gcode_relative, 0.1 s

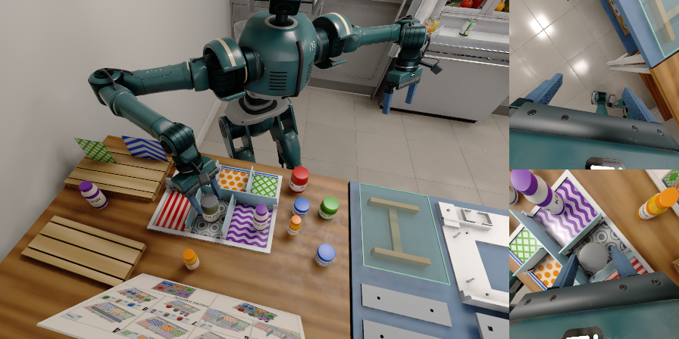R 333 -417 96, 32 11 -94, 32 -95 0, 60. L 356 292 185, 30 0 -95, 1 -100 0, 110. Base. Camera 707 -512 710, -52 34 -78, 51 86 3

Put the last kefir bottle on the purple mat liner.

T1 G91 G1 X-3.9 Y-0.9 Z13.1
